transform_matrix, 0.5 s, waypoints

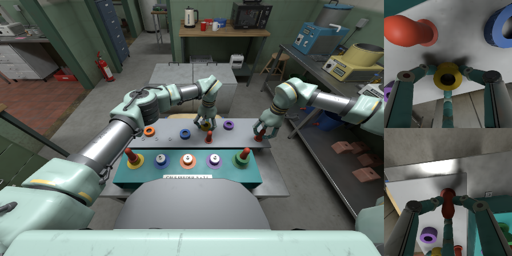R 487 -344 118, 0 0 -100, -80 60 0, 21, tips 0 -18 147, 16 9 147, -15 10 147. L 563 -76 88, 0 0 -100, -21 98 1, 48, tips 0 32 146, 28 -16 146, -28 -16 146. Base. Head 0 50. Camera 104 -3 619, 64 0 -77, 0 -100 0
right matrix: -0.599 -0.801 -0.003 0.487 -0.801 0.599 0.003 -0.344 0.000 0.004 -1.000 0.118; gripper: 0.021; thumb: 0.000 -0.018 0.147; index: 0.016 0.009 0.147; middle: -0.015 0.010 0.147
left matrix: -0.978 -0.206 -0.004 0.563 -0.206 0.978 0.004 -0.076 0.003 0.005 -1.000 0.088; gripper: 0.048; thumb: 0.000 0.032 0.146; index: 0.028 -0.016 0.146; middle: -0.028 -0.016 0.146
base: 0.000 0.000 0.000
head: 0.002 0.873

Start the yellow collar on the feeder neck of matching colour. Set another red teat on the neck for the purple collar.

right matrix: -0.585 -0.811 -0.004 0.485 -0.811 0.585 0.003 -0.342 0.000 0.005 -1.000 0.158; gripper: 0.002; thumb: 0.000 -0.006 0.141; index: 0.001 0.001 0.139; middle: 0.001 -0.001 0.138
left matrix: -0.967 -0.254 -0.001 0.562 -0.254 0.967 0.000 -0.073 0.001 0.000 -1.000 0.130; gripper: 0.034; thumb: 0.000 0.019 0.142; index: 0.012 -0.008 0.140; middle: -0.012 -0.007 0.140
